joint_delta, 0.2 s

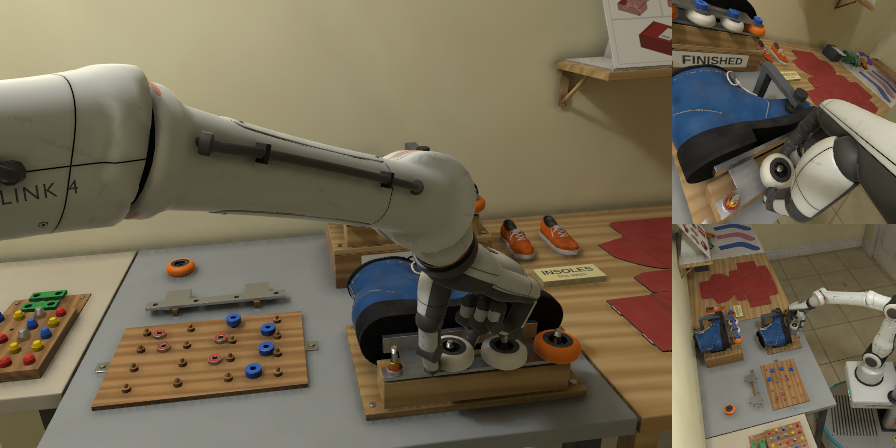R joints 34 -10 122 -2 35 -7, 509 -251 92, 9 10 -99, 78 -62 1, 33, tips 22 26 177, 22 98 178, 9 64 89, -14 60 80, -31 60 72. Torso joints 318. Base. Camera -110 -239 516, 90 20 -38, 19 -98 -5

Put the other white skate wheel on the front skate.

R500504509506484502485t502533492i504469490m500499500r500500500l501500500
